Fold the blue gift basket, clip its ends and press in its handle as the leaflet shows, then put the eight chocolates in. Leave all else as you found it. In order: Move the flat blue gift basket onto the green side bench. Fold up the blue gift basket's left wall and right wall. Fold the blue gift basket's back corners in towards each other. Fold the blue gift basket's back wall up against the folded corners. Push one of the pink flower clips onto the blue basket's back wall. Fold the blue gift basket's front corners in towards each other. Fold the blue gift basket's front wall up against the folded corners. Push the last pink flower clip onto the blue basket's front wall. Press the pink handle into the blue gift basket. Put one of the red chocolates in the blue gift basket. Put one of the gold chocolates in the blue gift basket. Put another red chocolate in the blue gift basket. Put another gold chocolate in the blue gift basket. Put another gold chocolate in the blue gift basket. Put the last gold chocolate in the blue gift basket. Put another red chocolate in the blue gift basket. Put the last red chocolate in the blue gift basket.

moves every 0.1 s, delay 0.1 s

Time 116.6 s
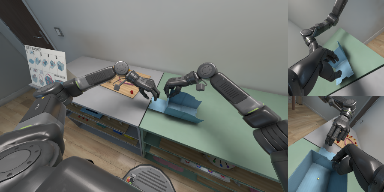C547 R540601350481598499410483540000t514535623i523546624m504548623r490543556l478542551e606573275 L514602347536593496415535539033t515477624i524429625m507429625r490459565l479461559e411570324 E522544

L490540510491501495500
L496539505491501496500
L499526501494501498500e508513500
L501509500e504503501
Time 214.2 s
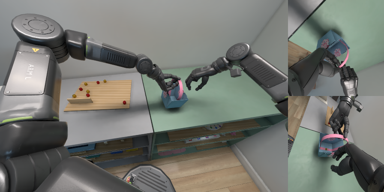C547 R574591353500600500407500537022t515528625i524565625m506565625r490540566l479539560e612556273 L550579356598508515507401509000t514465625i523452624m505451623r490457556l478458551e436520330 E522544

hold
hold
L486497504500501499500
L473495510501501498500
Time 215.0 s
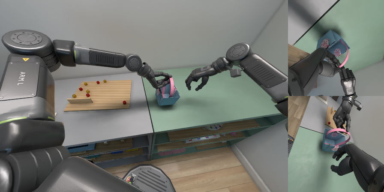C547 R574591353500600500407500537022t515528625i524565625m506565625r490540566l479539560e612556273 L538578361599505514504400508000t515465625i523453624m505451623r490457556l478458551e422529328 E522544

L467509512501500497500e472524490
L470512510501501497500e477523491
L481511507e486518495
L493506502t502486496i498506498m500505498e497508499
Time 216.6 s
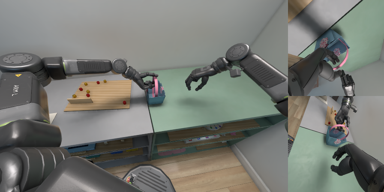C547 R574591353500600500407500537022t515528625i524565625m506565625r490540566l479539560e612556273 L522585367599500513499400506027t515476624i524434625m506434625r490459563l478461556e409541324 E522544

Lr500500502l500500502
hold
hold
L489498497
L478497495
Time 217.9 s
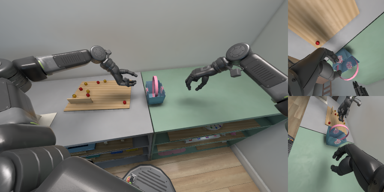C547 R574591353500600500407500537022t515528625i524565625m506565625r490540566l479539560e613556273 L489585370596527496527404504030t515476624i523431626m506431625r490460566l478461560e397541314 E522544

L448500511503513521500
L448501511503513521500e505489502
L448501511505513522500
L448503510505513522500
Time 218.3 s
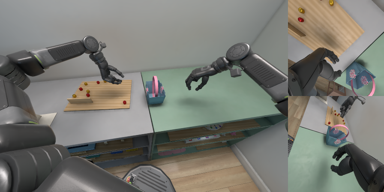C547 R575591353500600500407500537022t515528625i524565625m506565625r490540566l479539560e613556273 L470587374585550483550413495030t515476624i523431626m506431625r490460566l478461560e398538314 E522544

L448504510506513521500
L449503510507514521500
L449503510509513520500
L449504509509513520500
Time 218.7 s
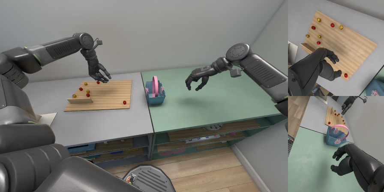C547 R575591353500600500407500537022t515528625i524565625m506565625r490540566l479539560e613556273 L445590379560575474571434475030t515476624i523431626m506431625r490460566l478461560e398536314 E522544

L448506509510513520500
L449506509511513520500
L449507508512513519500
L450508507512513518500
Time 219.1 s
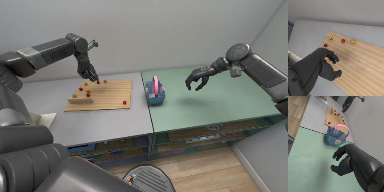C547 R575591353500600500407500537022t515528625i524565625m506565625r490540566l479539560e613556273 L423593384534591478579459454030t515476624i523431626m506431625r490460566l478461560e395538310 E522544

L450510507513513517500
L451510507513513516500
L451513507514513516500
L451517506515513516500
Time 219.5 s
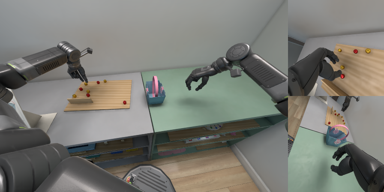C547 R575591353500600500407500537022t515528625i524565625m506565625r490540566l479539560e613556273 L402598388509599491575487435030t515476624i523431626m506431625r490460566l478461560e387544303 E522544

L456524505516513515500
L463528503515512513500
L478520501510508508500
hold
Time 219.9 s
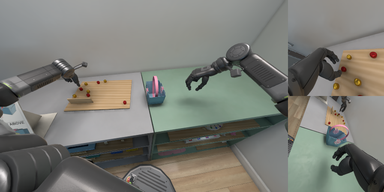C547 R575591353500600500407500537022t515528625i524565625m506565625r490540566l479539560e613556273 L386607391492599509564512424030t515476624i523431626m506431626r490460566l478461560e381552292 E522544

hold
hold
L501499499
L501506499
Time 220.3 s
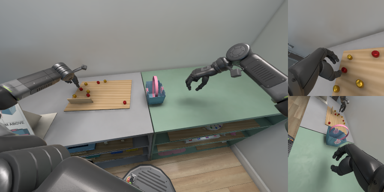C547 R575591353500600500407500537022t515528625i524565625m506565625r490540566l479539560e613556273 L384609391489599513561517423030t515476624i523431626m506431625r490460566l478461560e380553291 E522544

L503518498
L504523498
L504519498
L502511499501500500500t500494500i500506500m500505500
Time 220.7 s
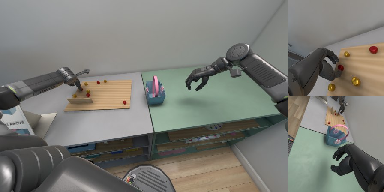C547 R575591353500600500407500537022t515528625i524565625m506565625r490540566l479539560e613556273 L385616391489599513561517423030t515476624i523431626m506431625r490460566l478461560e381553292 E522544

L501506499
L500502499i500506500m500506500
Lt500495500i500506500m500506500
L500499498i500506500m500506500
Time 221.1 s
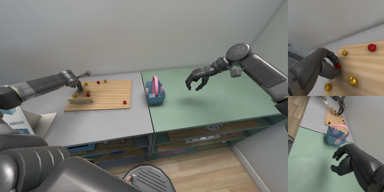C547 R575591353500600500407500537022t515528625i524565625m506565625r490540566l479539560e613556273 L385619392489599513561517423019t515471624i524437626m506437626r490460566l478461560e381553293 E522544

Lt500499500i500502500m500501500
Lt500495498i499503498m500502498r500500499l501500499
Lt501490497i499504498m500504498r500500497l501500497
Lt501488496i499506497m500505497
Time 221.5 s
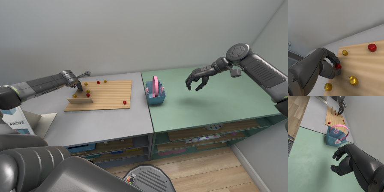C547 R575591353500600500407500537022t515528625i524565625m506565625r490540566l479539560e613556273 L385619391489599513561517423016t515470624i524439626m506439625r490460566l479461559e381553293 E522544

L501498499i499506498r500500497l501500497
L501493499t501489497m499505498r500500497l501500497
L503487498501501500500
L515477495505503501500r500500497l500500498
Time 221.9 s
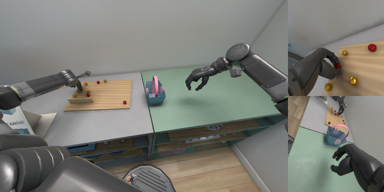C547 R575591353500600500407500537022t515528625i524565625m506565625r490540566l479539560e613556273 L385618391489599513561517423015t515469624i524439625m506439625r491460562l480461555e381553293 E522544

L530470492509506501500r500500497l500500498
L544467489511508501500
L551471488511508500500r499499497l500499498
L557475487511509500500
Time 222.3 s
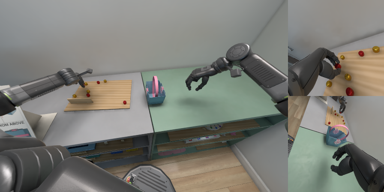C547 R575591353500600500407500537022t515528625i524565625m506565625r490540566l479539560e613556273 L398607389490596526554527420015t515469624i524439625m506439625r491460559l479461553e379555287 E522544

L558480487511509500500
L559482487511509500500
L559484487511508500500r500499499l500499499
L560485487511508500500
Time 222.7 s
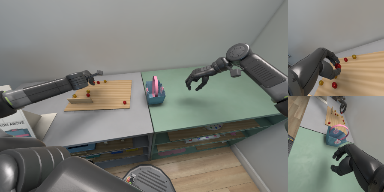C547 R575591353500600500407500537022t515528625i524565625m506565625r490540566l479539560e613556273 L421599384494591542545540420015t515469624i524439625m506439625r490459557l479460552e378555287 E522544

L560486487511508500500
L560488487511509501500
L560489487512509501500t500489497r500498499l500499500
L561490487512509500500e527490540
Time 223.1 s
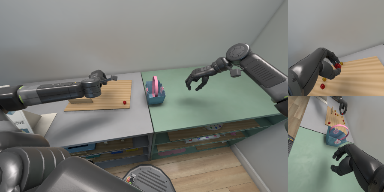C547 R575591353500600500407500537022t515528625i524565625m506565625r490540566l479539560e613556273 L445594379499583556535552422015t515469624i524439625m506439625r490458556l478459551e383551297 E522544

L561490487511508500500e534488544
L561491487511508500500e539489545
L561493488511508501500
L561494488511509501500
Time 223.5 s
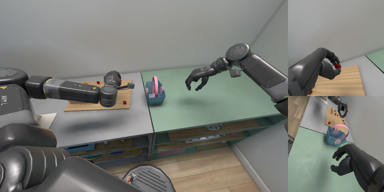C547 R575591353500600500407500537022t515528625i524565625m506565625r490540566l479539560e613556273 L467590375506574567528563428015t515469624i524440625m506439625r490457556l478458551e396547314 E522544

L561494489511509500500e552503537
L561495489511509500500e557502534
L561497490511508500500e559505530
L561501493511508501500e560511524
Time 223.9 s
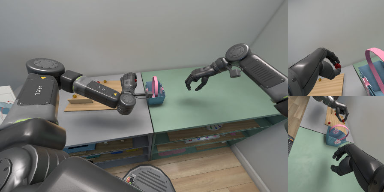C547 R574591353500600500407500537022t515528625i524565625m506565625r490540566l479539560e612556273 L494588370515562577518575436015t515469624i524440625m506439625r490457556l478458551e417548329 E522544

L558504496511508500500e552518517
L542514501507506500500e536525509
L523522505503503501500
L510526508498505506500
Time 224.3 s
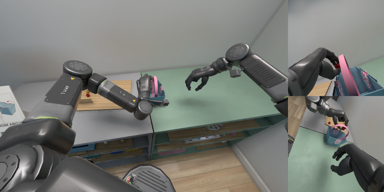C547 R574591353500600500407500537022t515528625i524565625m506565625r490540566l479539560e612556273 L515592370522552582513582444015t515469624i524440625m506439625r490457556l478458551e437554336 E522544

L507527508495510512500
L506525509493512517500
L508520508492512519500e496484500
L509514505492512520500e498480500
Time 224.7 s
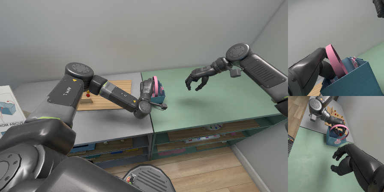C547 R574591353500600500407500537022t515528625i524565625m506565625r490540566l479539560e612556273 L518603373522561576491579439015t515469624i524440625m506439625r490457556l478458551e438557336 E522544

L509509502491512520500e495483499
L507507499491512520500e490488498
L505507498490512517500
L505507500486512511500
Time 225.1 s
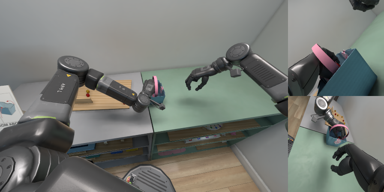C547 R574591353500600500407500537022t515528625i524565625m506565625r490540566l479539560e612556273 L521608373514575565460564435015t515469624i524440625m506439625r490457556l478458551e436550336 E522544

L505508503481510505500
L505511503477506499500
L504513501477503495500t501491498i499505499m500503499e496493498
L502509499484501495500t500497500i500502500m500501500
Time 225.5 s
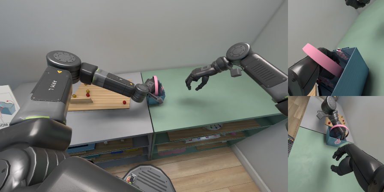C547 R574590353500600500407500537022t515528625i524565625m506565625r490540566l479539560e612556273 L524613374516590540448543426015t515469624i524440625m506439625r490457556l478458551e432545335 E522544

Lt500501500i500499500m500499500
L500499499t500501500m500499500
Lt500502500i500498500m500498500
Lt500502500i500497500m500497500
